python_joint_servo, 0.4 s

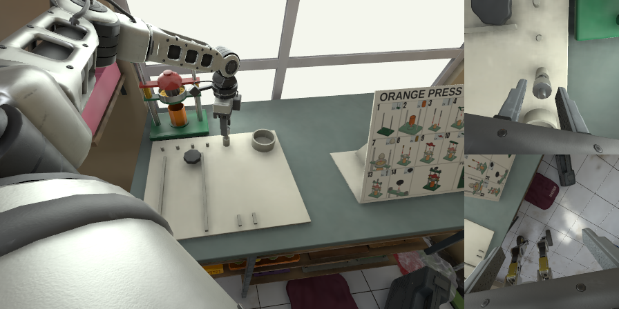R joints 124 33 -109 73 -63 99 -143, 505 -211 406, 0 0 -100, 0 -100 0, 110. L joints 92 58 -119 75 99 -65 -43, 481 415 88, -1 0 -100, 85 53 -1, 42. Torso joints 468. Base. Head 41 48. Camera 99 52 540, 50 44 -74, 66 -75 0
right.servo_j([2.164, 0.579, -1.901, 1.278, -1.106, 1.723, -2.489])
right.gripper.move(0.110)
left.servo_j([1.605, 1.004, -2.069, 1.305, 1.724, -1.130, -0.755])
left.gripper.move(0.042)
torso.move(0.468)
base.move(0.000, 0.000, 0.000)
head.move(0.722, 0.837)

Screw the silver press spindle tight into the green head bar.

left.servo_j([1.597, 0.985, -2.105, 1.286, 1.743, -1.088, -0.763])
